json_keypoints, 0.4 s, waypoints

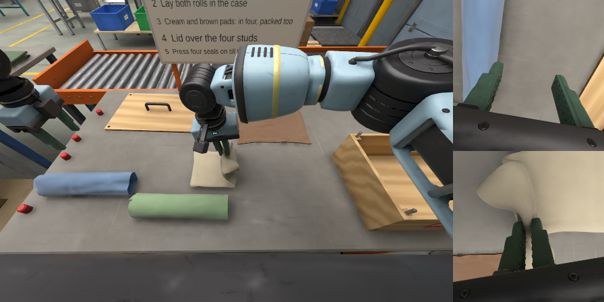R 486 7 96, 2 -20 -98, 0 98 -20, 9. L 499 444 145, 1 1 -100, 100 1 1, 59. Base. Head 0 53. Camera 197 0 478, 60 0 -80, 0 -100 0
{"right": {"points": [483.8, 31.3, 213.1, 485.6, -6.9, 98.4, 485.8, 21.3, 92.7]}, "left": {"points": [497.5, 442.8, 264.8, 539.0, 444.2, 145.4, 459.7, 443.7, 144.2]}, "base": [0.0, 0.0, 0.000], "head": [0.001, 0.925]}

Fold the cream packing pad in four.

{"right": {"points": [483.1, 69.2, 196.1, 485.5, 23.2, 84.5, 485.6, 48.7, 77.1]}, "left": {"points": [497.5, 442.7, 264.9, 538.9, 444.1, 145.5, 459.7, 443.6, 144.3]}, "base": [-0.1, 0.1, 0.000]}
